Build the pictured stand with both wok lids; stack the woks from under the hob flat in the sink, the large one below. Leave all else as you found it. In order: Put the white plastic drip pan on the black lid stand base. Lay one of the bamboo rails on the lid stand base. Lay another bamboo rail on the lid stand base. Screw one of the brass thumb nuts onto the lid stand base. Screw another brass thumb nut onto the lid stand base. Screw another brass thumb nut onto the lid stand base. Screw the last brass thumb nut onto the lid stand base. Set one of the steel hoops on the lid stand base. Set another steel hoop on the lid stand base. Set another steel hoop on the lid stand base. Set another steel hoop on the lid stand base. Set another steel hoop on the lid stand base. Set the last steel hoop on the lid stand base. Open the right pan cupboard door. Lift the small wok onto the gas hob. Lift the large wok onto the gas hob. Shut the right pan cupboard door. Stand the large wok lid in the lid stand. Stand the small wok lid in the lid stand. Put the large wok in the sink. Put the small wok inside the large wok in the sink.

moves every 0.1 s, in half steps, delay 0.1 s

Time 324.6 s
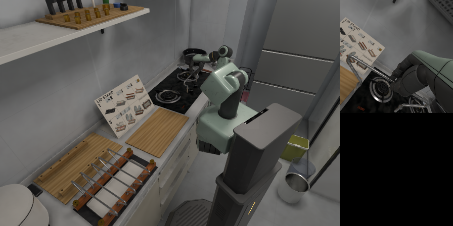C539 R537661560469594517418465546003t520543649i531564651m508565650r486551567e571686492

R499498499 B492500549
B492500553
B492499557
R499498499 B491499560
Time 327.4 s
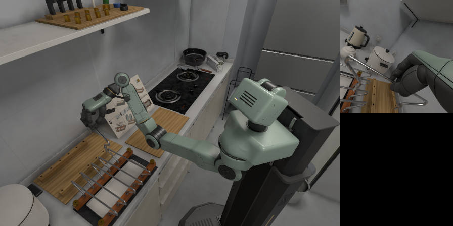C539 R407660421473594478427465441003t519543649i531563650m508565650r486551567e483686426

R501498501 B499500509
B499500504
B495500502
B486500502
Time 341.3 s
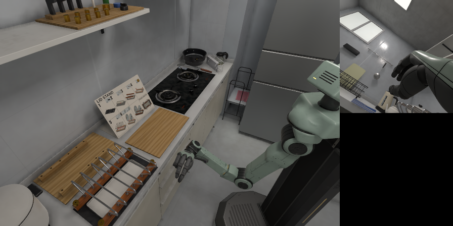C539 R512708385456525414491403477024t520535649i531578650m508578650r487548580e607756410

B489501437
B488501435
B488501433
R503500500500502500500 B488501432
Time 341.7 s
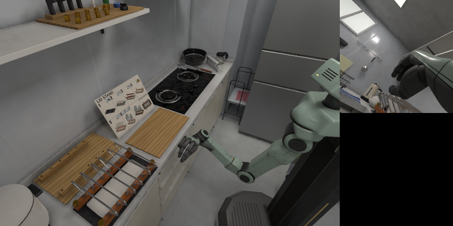C539 R517708415440525424486403479024t520535649i531578650m508578650r487548580e615756420

B488501432
R500500500 B488501432
B489501432
B489501433
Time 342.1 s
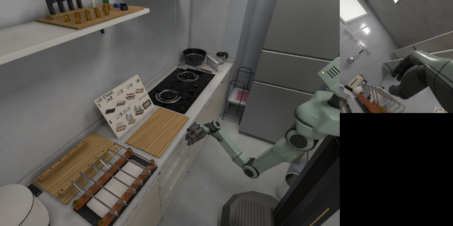C539 R529708444425525439482403483024t520535649i531578650m508578650r487548580e626756428

B489501435
B489501437
B489501440
B490501443
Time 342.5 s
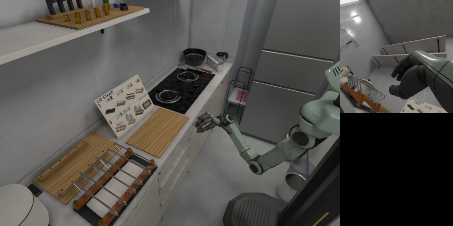C539 R546708469414525455479403487024t520535649i531578650m508578650r487548580e638756434

B491501447
R499500499 B492501451
B492501455
B493501459
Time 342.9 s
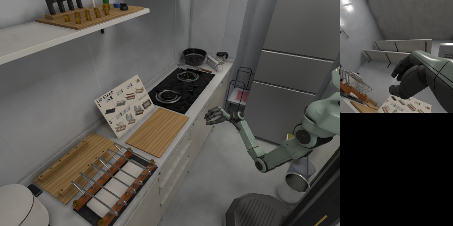C539 R562708486408525469477403490024t520535649i531578650m508578650r487548580e648756437

B494501464
B495501470
B496500476
R499500499 B497500481
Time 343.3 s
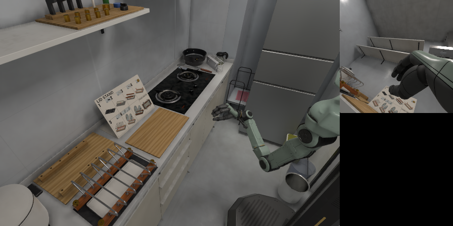C539 R575708496405525479476403492024t520535649i531578650m508578650r487548580e655756438

B498500486
R499500499500498500500 B499500492
B501500496
R497500500 B505500494
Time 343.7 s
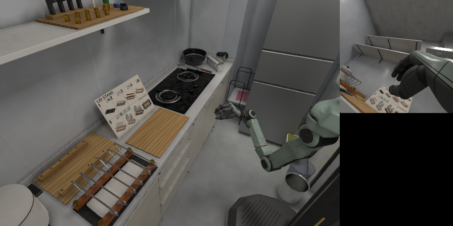C539 R579708498405525482476403493024t520535649i531578650m508578650r487548580e658756438

B512500487
B518500478
R500502503 B524500469
B530499462
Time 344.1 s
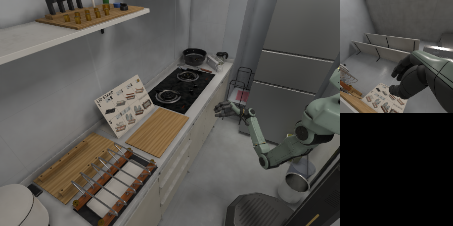C539 R579708507404525486476403494024t520535649i531578650m508578650r487548580e656756443

R501500501 B536499455
B541498450
R500502503 B545498445
B549497441
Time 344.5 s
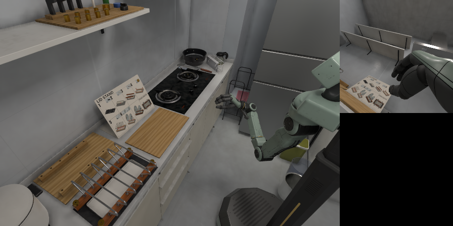C539 R586708532403525499475403497024t520535649i531578650m508578650r487548580e654756457

R501500501 B552497438
R501500501500502500500 B555497435
B556496433
B557496431
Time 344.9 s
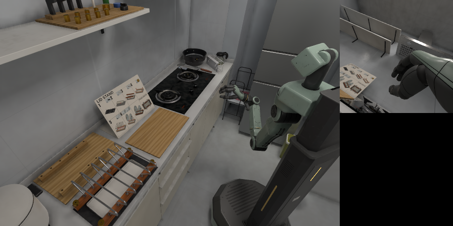C539 R600708566405525518475403502024t520535649i531578650m508578650r487548580e653756479

B557496433
B557496434
B556496435
B554496439
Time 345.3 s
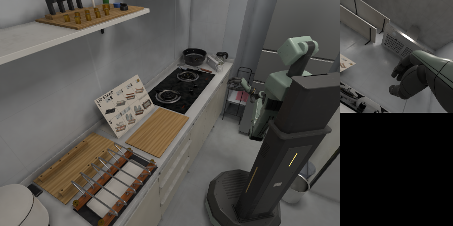C539 R624708599411525538476403507024t520535649i531578650m508578650r487548580e657756502

B551497442
B548497447
B544497450
B539497455
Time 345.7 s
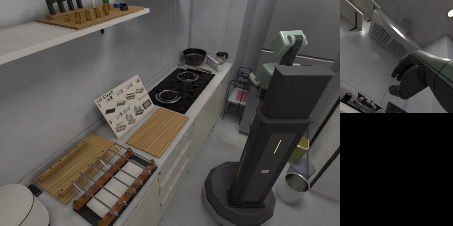C539 R649708624419525553478403512024t520535649i531578650m508578650r487548580e664756523

B534498462
R499498499 B529498470
B523499476
B517499482
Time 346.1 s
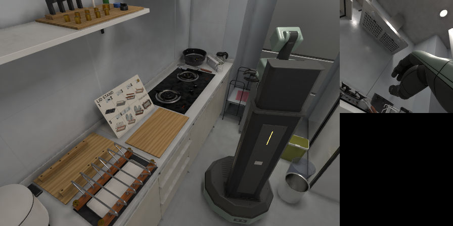C539 R667708637426525562479403514024t520535649i531578650m508578650r487548580e671756536

R497498497 B510499488
hold
hold
hold
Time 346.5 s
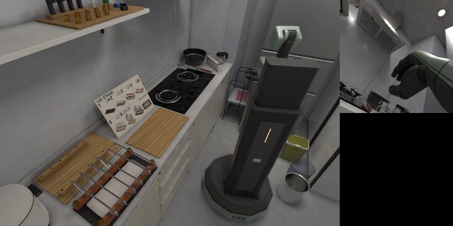C539 R671708640427525564480403515024t520535649i531578650m508578650r487548580e674756540

R500500500500498500500
hold
R500500500500500500500
R500500500
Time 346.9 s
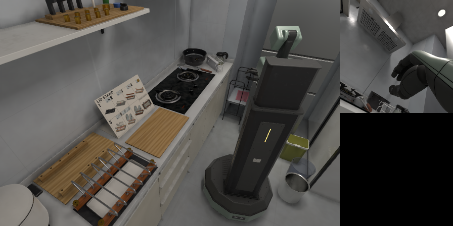C539 R671708640427525563480403514024t520535649i531578650m508578650r487548580e674756540

hold
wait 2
B500500500
R500504500
R500514500e500514500
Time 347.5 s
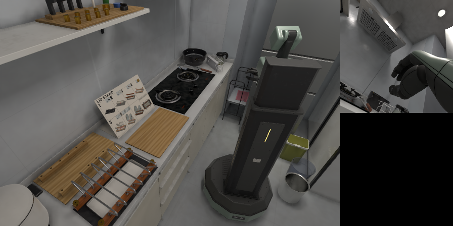C539 R672708640427525564480403514024t520535649i531578650m508578650r487548580e674756540

R500526500e500528500
R500534500e501536501
R500540500e500540500
R500548500e499542499
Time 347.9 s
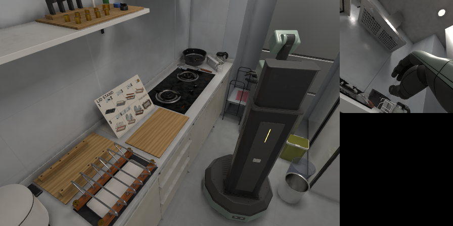C539 R672715640427525564480403515024t520535649i531578650m508578650r487548580e674761540

R500550500e497542497
R500544500e499540499
R500540500e500540500
R500540500e500540500
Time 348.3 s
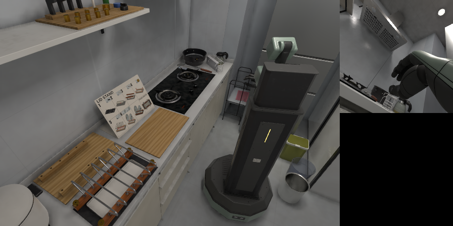C539 R672725640427525564480403514024t520535649i531578650m508578650r487548580e674770540

R500538500e501540501
R500538500e500540500
R500538500e500540500
R500540500e500540500
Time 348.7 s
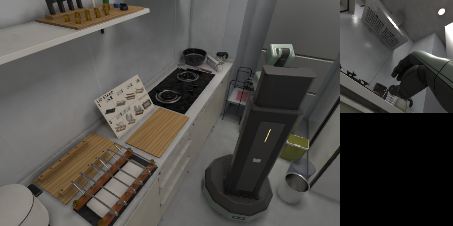C539 R672734640427525564480403514024t520535649i531578650m508578650r487548580e674779540

R500538500e500540500
R500540500e500540500
R500538500e500540500
R500540500e500540500
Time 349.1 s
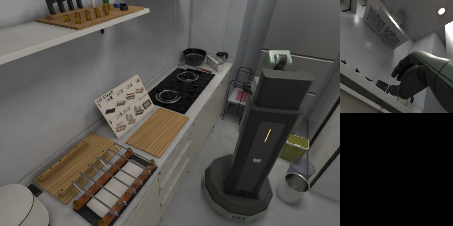C539 R672743640427525564480403515024t520535649i531578650m508578650r487548580e674788540

R500540500e500540500
R500540500e500540500
R500538500e500540500
R500538500e500540500
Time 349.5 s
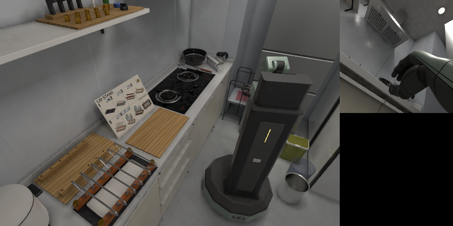C539 R672752640427525564480403514024t520535649i531578650m508578650r487548580e674797540

R500540500e500540500
R500540500e500540500
R500540500e500540500
R500534500e501540501
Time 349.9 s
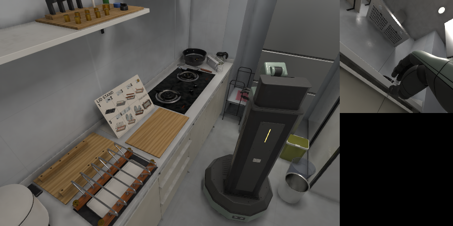C539 R672760640427525564480403514024t520535649i531578650m508578650r487548580e674806540

R500526500e503538503
R500516500e503526503
hold
hold
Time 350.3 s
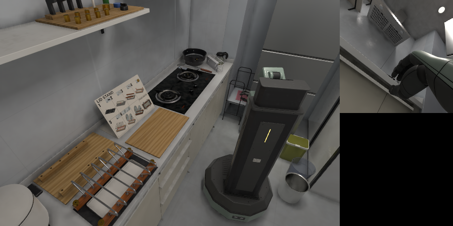C539 R672765640427525564480403514024t520535649i531578650m508578650r487548580e674813540

hold
hold
hold
R473504493503496506500t500502500i500498500m500498500
R443506486507492510500t500504499m500499500
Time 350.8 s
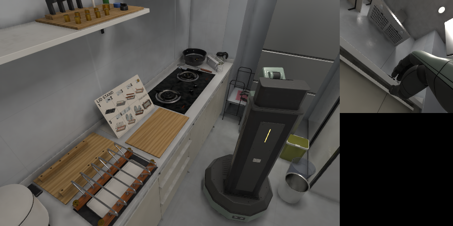C539 R672765640427525564480403514024t520535649i531578650m508578650r487548580e674813540

R422506482508488511500t500508498i500496499m500497499r500501498
R412506477509486514500t500502500i500499500m500499500r500501500
R408506476510486516500t500498500
R407506477510488516500r500500501
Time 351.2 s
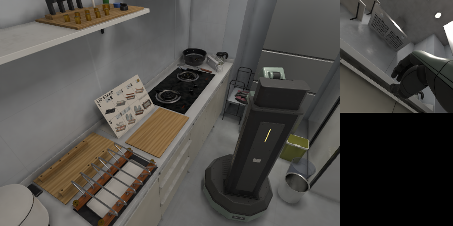C539 R656766635420515559487401508015t520540648i531574650m508575649r487549579e666816535

R408506479510488516500t500498500
R408506476509486514500
R409504475507486516500
R409504475507488516500
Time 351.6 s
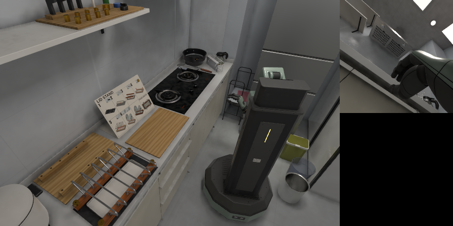C539 R635767630414501551498400500019t519537648i531575650m508575650r487549580e658818527

R408504476507488513500
R411504476506488511500
R422504479506490511500
R436502482504492510500
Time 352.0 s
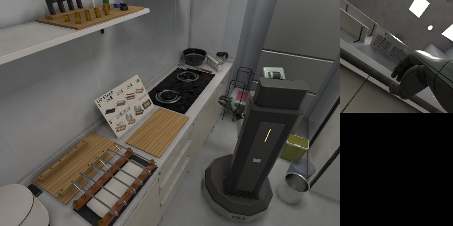C539 R615767624410490543509401496019t519537648i531575650m508575650r487549580e654819522

R465502490
R489502497
R500500500
hold
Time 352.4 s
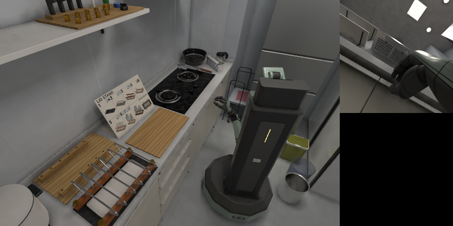C539 R606767621410485540514401494019t519537648i531575650m508575650r487549580e653819520

R497498500500498500500
R482496504
R465492510500498500500
R465492513
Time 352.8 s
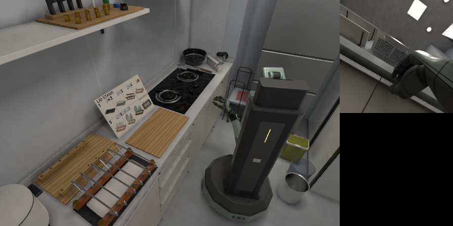C539 R603766622409485539514401494019t519537648i531575650m508575650r487549580e653819521

R472494511
R476496510
R477496509
R487498504
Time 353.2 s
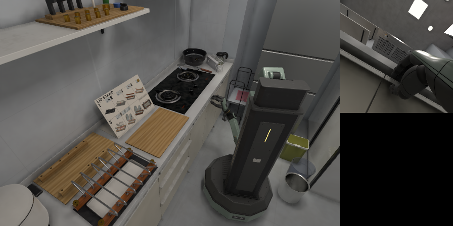C539 R596765624409485538514401494019t519537648i531575650m508575650r487549580e652819524

hold
hold
Rt500503500i500496500
Rt500504500i500494500
Rt500504500i500494500
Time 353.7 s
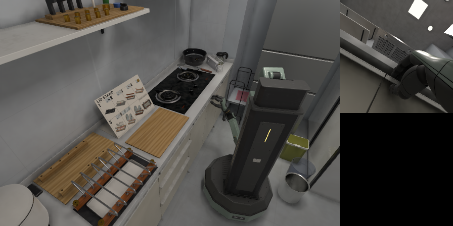C539 R596765625409485539514401494018t519537648i531575650m508573649r487549580e652819525

Rt500504500i500499499
Rt500505499i499495499m500499500
Rt502518494i498489496m500493497r500500497
Rt503529488i497482494m499487495r500500496
Rt504532486i497481493m499486494
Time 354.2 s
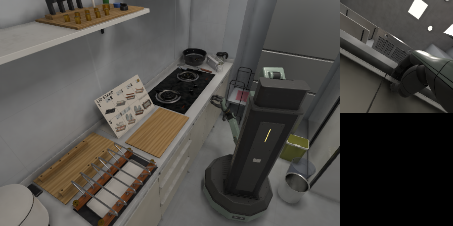C539 R596765625409485539514401494011t520542648i531571651m508572649r487549579e652818525

R499500501t504532486i497481492m499486494r500500497
Rr500500497
Rr500500497
Rr500500497
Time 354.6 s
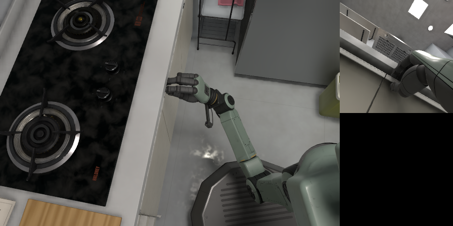C569 R487725357401485507515401499008t520543648i531570650m508571648r487549574e573779280

Rr500501497
hold
R506500499502498499500r500501497
R519500497502496499500
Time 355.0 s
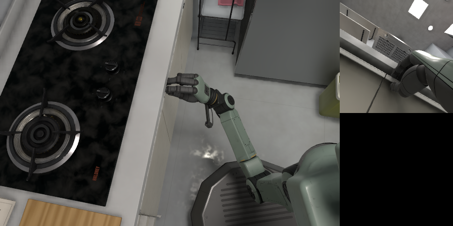C569 R487725357401485507515401499008t520543648i531570650m508571648r487550571e572779281

R534500496500496500500r500501497
R542500495500494500500
R545500496500494500500
R548500498500492500500
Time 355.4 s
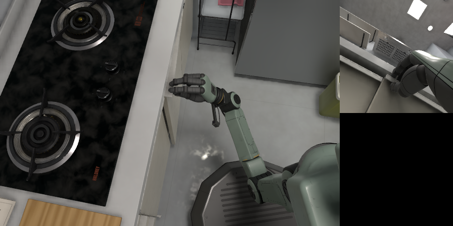C569 R494725356401485503515401499009t520543648i531570650m508570648r487551568e573779280

R555500499500492500500
R558500500500492500500
R559500502500494500500
R558500505502494499500
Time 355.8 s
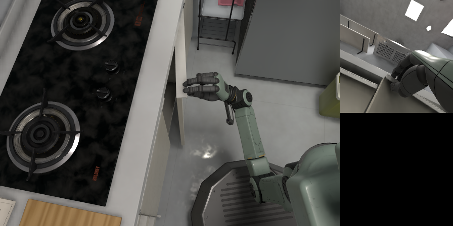C569 R506725356401485496515401501009t520543648i531570650m508571649r487551567e575779280

R559500506
R560500508501498502500
R559500511
R557500512500500500500
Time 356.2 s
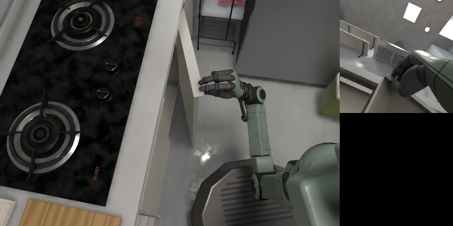C569 R520725357401485493515401501009t520543648i531570650m508571649r487551567e576779282

R556500514
R557500516
R555500517501504502500
R555498520501506502500
